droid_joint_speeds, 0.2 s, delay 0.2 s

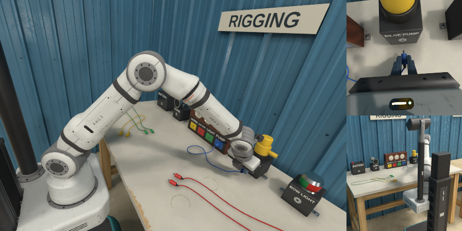R joints 32 33 92 34 32 -59, 667 -302 50, 53 2 -85, 2 -100 -1, 13. Torso joints 357. Base. Camera 81 -526 497, 55 72 -42, 82 -55 13

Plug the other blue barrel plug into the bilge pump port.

[0.00, 0.00, 0.00, 0.00, 0.00, 0.00, 1.00, 0.000, 0.000, 0.000, 0.00]
